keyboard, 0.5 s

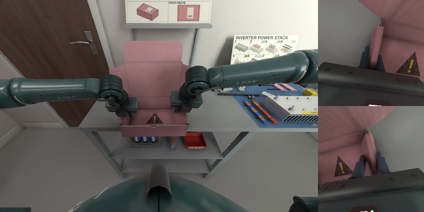R 94 336 348, -5 92 39, 100 6 0, 29. L -143 361 348, -2 92 39, 100 3 -1, 9. Base. Head 0 42. Camera 1182, 0 67 74, 100 0 0

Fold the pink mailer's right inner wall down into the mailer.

R> d11 w3 j7 x29 L> x9
